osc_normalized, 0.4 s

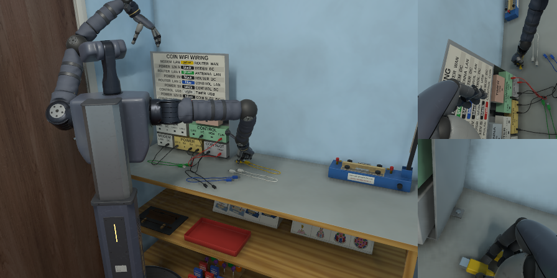R 479 -558 781, 22 27 -94, 77 -64 -1, 3, tips 15 33 124, 16 58 125, 7 44 73, -10 40 65, -21 39 59. L 424 -94 1450, 15 16 -97, -13 98 15, 96, tips 15 12 123, 21 -106 124, 4 -106 125, -13 -107 122, -28 -104 102. Base. Camera -1350 -372 1599, 94 -1 -35, -2 -100 -3

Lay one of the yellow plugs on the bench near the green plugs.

[-0.120, 0.179, 0.444, -0.004, -0.009, 0.135, 1.00, -0.002, -0.045, 0.018, -0.005, 0.044, 0.021, 0.000, 0.001, -0.015, 0.000, 0.000, -0.015, 0.003, 0.000, -0.015, 0.000, 0.000, 0.000, 0.000, 0.000, 0.000, -1.00, 0.000, 0.000, 0.000, 0.000, 0.000, 0.000, 0.000, 0.000, 0.000, 0.000, 0.000, 0.000, 0.000, 0.000, 0.000, -0.001, 0.000, 0.001]
